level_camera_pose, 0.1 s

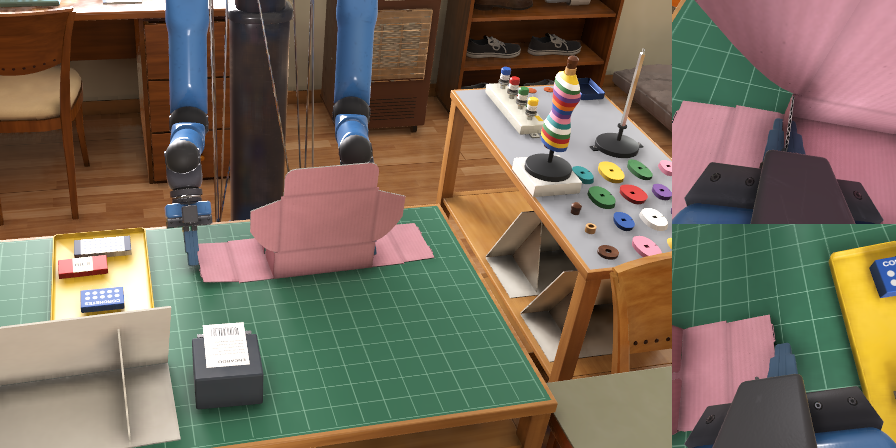R -235 1171 1526, 15 79 -60, -97 -1 -26, 0. L 145 1166 1585, 17 76 -63, -96 0 -27, 6. Base. Camera 1190, 4 57 82, 100 -6 0
R441793631515579440403499474000 L536791646517576437404500473006 B500500500

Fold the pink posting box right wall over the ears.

R443791632518579441403503474000 L536793646518575437404500474000
